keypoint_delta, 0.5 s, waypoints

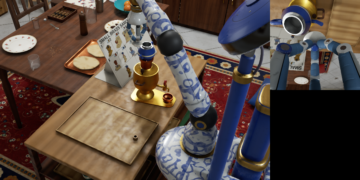R 13 823 1318, 0 100 0, -81 0 -58, 10, tips 0 -14 145, 11 6 145, -11 6 145. Base. Camera 1209, 0 65 76, 100 0 0

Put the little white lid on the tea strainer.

R548503540490501493507501505t500509496i488493493m512493493 B500500500
